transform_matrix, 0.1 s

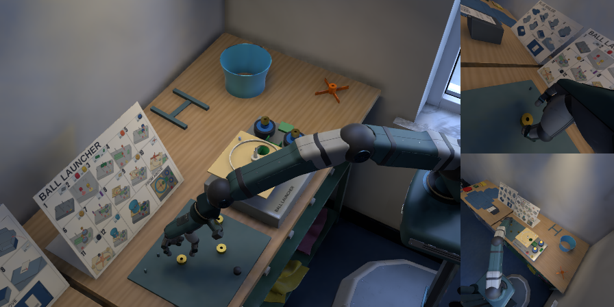R 673 471 896, -6 14 -99, 91 41 0, 30, tips 15 16 124, 15 78 125, 6 43 74. Base. Camera 190 1210 2249, 28 -62 -74, -91 -42 0
matrix: -0.407 0.911 -0.062 0.673 0.900 0.412 0.140 0.471 0.153 0.001 -0.988 0.896; gripper: 0.030; thumb: 0.015 0.016 0.124; index: 0.015 0.078 0.125; middle: 0.006 0.043 0.074
base: 0.000 0.000 0.000

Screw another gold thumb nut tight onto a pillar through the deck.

matrix: -0.407 0.911 -0.062 0.672 0.901 0.411 0.138 0.471 0.152 0.000 -0.988 0.880; gripper: 0.023; thumb: 0.015 0.020 0.124; index: 0.015 0.073 0.125
